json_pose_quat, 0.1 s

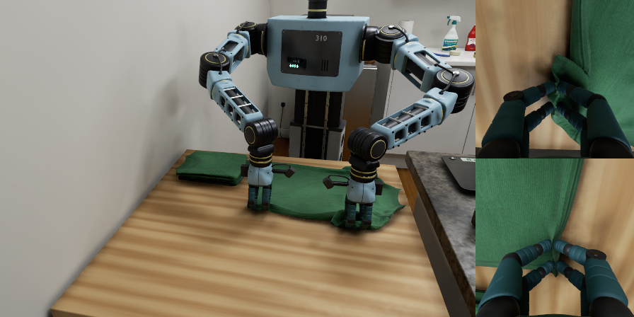R 522 -16 864, 0 0 -100, 97 23 0, 0, tips 19 -10 128, 19 6 127, -19 8 128, -19 -8 128. L 514 242 868, 0 0 -100, -97 -23 0, 0, tips 18 9 128, 19 -6 127, -19 -8 128, -19 9 129. Base. Camera 1348 293 1425, -82 -37 -43, -41 91 -2
{"right": {"position": [0.522, -0.016, 0.864], "rotation": [0.001, -0.621, -0.784, 0.002], "gripper": 0.000, "thumb": [0.019, -0.010, 0.128], "index": [0.019, 0.006, 0.127], "middle": [-0.019, 0.008, 0.128], "ring": [-0.019, -0.008, 0.128]}, "left": {"position": [0.514, 0.242, 0.868], "rotation": [0.001, 0.784, -0.620, 0.000], "gripper": 0.000, "thumb": [0.018, 0.009, 0.128], "index": [0.019, -0.006, 0.127], "middle": [-0.019, -0.008, 0.128], "ring": [-0.019, 0.009, 0.129]}, "base": [0.000, 0.000, 0.000]}

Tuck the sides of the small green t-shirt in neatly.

{"right": {"position": [0.522, -0.017, 0.865], "rotation": [0.000, -0.622, -0.783, 0.003], "thumb": [0.019, 0.003, 0.123], "index": [0.019, -0.011, 0.118], "middle": [-0.019, -0.013, 0.117], "ring": [-0.019, 0.012, 0.117]}, "left": {"position": [0.518, 0.244, 0.880], "rotation": [0.002, 0.803, -0.596, 0.000], "thumb": [0.018, -0.004, 0.122], "index": [0.019, 0.013, 0.117], "middle": [-0.019, 0.013, 0.117], "ring": [-0.019, -0.012, 0.117]}}
